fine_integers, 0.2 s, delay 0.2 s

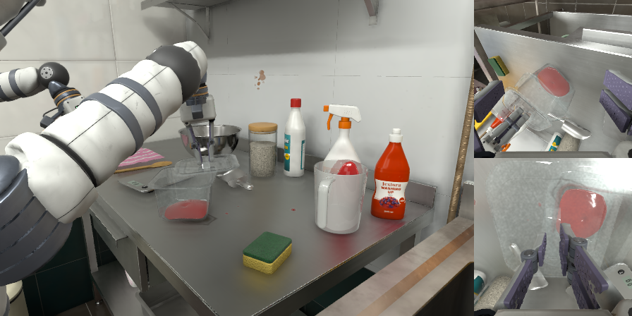R 545 -74 158, 11 -5 -99, -61 79 -11, 17. L 397 129 168, 8 -56 -82, 34 79 -51, 120. Camera -94 -567 373, 82 51 -27, 52 -85 -2
54453,-7360,15761,-9928,28883,-1265,1730,39712,12861,16782,4547,28043,-8434,12000

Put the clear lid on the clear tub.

51929,-2430,14595,-7539,29841,-1058,1205,39701,12853,16782,4542,28034,-8436,12000
